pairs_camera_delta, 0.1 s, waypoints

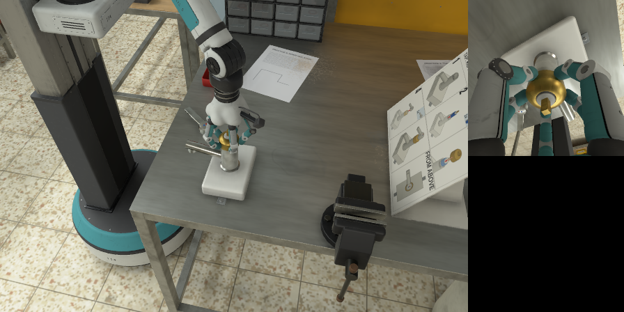R -13 -43 1031, 2 67 74, -100 -5 7, 48, tips 0 -32 145, 30 -10 145, 19 26 145, -19 26 145, -30 -10 145. Base. Camera 878, -2 -67 -74

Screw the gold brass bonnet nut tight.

position x=+0 y=-1 z=-1 rotation rx=+0.3 ry=+9.4 rz=+10.5 grip=-14 thumb thumb_x=+0 thumb_y=+20 thumb_z=-10 index index_x=-29 index_y=+10 index_z=-16 middle middle_x=-19 middle_y=-23 middle_z=-15 ring ring_x=+18 ring_y=-24 ring_z=-16 little little_x=+28 little_y=+8 little_z=-15 | base forward=+0 left=+0 turn_left=+0.0
